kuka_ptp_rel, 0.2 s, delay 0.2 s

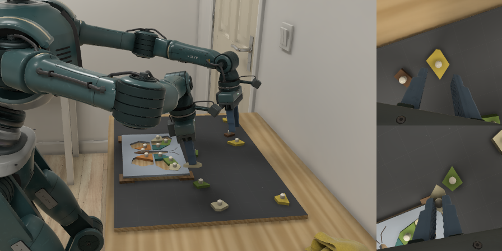R joints 85 38 -98 111 -110 79 85, 452 -133 80, 21 -2 -98, -16 -99 -1, 11. L joints 78 16 -83 56 -104 76 10, 626 99 76, 17 -9 -98, -50 -87 0, 36. Torso joints 384. Base. Camera 281 -1110 571, 15 92 -37, 99 -14 4

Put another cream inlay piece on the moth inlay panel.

R: PTP_REL {A1 -2.77, A2 -5.01, A3 1.56, A4 0.05, A5 0.63, A6 5.29, A7 22.01}
R: GRIP(0.0)
